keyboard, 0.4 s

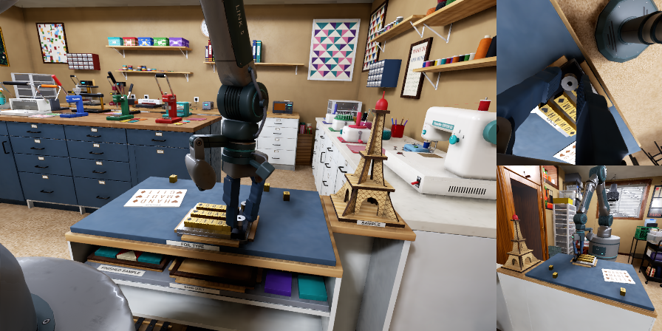R -22 275 489, -5 100 -3, -86 -6 -51, 29. Base. Camera 340, 1 30 96, 100 -3 0

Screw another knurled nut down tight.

> d10 r1 s6 q49
